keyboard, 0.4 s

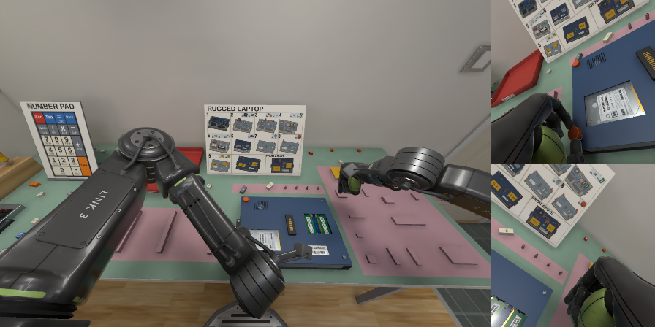R 301 410 326, -1 100 -1, 1 1 100, 0, tips 21 44 80, 17 46 124, 6 43 75, -10 41 66, -23 39 59. L -6 486 167, -1 100 0, 33 0 -94, 7, tips 18 -31 107, 18 -62 108, 7 -44 67, -10 -42 60, -22 -41 55. Base. Head 0 42. Camera 1318, 0 67 74, 100 0 0

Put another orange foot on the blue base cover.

L> a1 f8 s1 x3
